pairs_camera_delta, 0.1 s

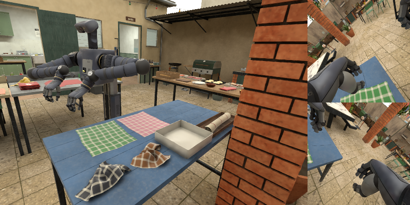R -681 -19 1063, -7 97 25, -31 22 -92, 22, tips 15 28 124, 21 65 125, 4 66 125, -12 67 122, -28 68 109. L -472 36 938, -9 96 27, 67 -14 73, 23, tips 15 -28 125, 21 -66 125, 4 -66 125, -13 -66 121, -28 -68 109. Base. Camera 529, 4 -95 -32

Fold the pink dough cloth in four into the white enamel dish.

R: grip=+1 thumb thumb_x=+0 thumb_y=+0 thumb_z=+0 index index_x=+0 index_y=+0 index_z=+0 middle middle_x=+0 middle_y=+1 middle_z=+0 ring ring_x=+0 ring_y=+0 ring_z=+0 little little_x=+0 little_y=+0 little_z=+0 | L: position x=+0 y=+0 z=+0 grip=+1 thumb thumb_x=+0 thumb_y=+0 thumb_z=+0 index index_x=+0 index_y=+1 index_z=+0 middle middle_x=+0 middle_y=+0 middle_z=+0 ring ring_x=+0 ring_y=+0 ring_z=+0 little little_x=+0 little_y=+0 little_z=+0 | base forward=+5 left=+0 turn_left=+6.7
